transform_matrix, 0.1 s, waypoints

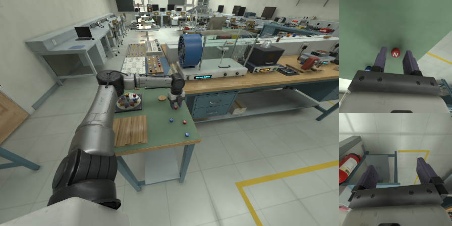R 363 -514 236, 0 0 -100, 0 100 0, 94. L 429 587 27, 0 0 -100, 100 6 0, 41. Base. Head 69 45. Camera 189 76 510, 25 67 -70, 93 -36 0
right matrix: -1.000 -0.001 0.000 0.363 -0.001 1.000 -0.001 -0.514 0.000 -0.001 -1.000 0.236; gripper: 0.094
left matrix: -0.065 0.998 -0.002 0.429 0.998 0.065 -0.004 0.587 -0.004 -0.003 -1.000 0.027; gripper: 0.041
base: 0.000 0.000 0.000
head: 1.206 0.778

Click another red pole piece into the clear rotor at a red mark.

right matrix: -1.000 -0.001 0.001 0.363 -0.001 1.000 -0.001 -0.514 -0.001 -0.001 -1.000 0.237
left matrix: -0.067 0.998 -0.004 0.429 0.998 0.067 0.000 0.587 0.000 -0.004 -1.000 0.015
base: -0.001 0.000 0.000
head: 1.198 0.778
